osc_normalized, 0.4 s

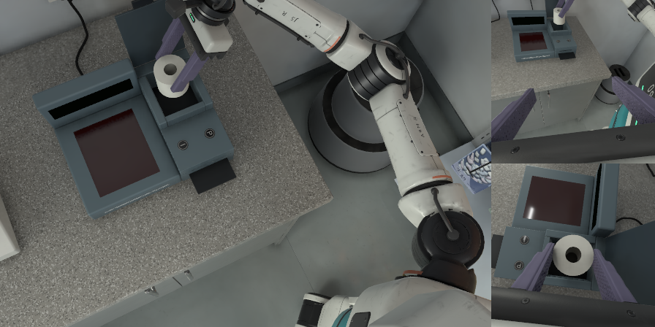R 580 -425 175, 35 35 -87, 71 -71 0, 62. L 270 73 328, 30 -76 -58, -82 -51 25, 128. Camera 330 -22 1059, 6 -30 -95, -94 -33 5

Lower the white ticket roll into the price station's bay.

[-0.007, 0.001, -0.076, 0.000, 0.000, 0.000, 0.18, 0.000, 0.000, 0.000, 0.000, 0.000, 0.000, -1.00]
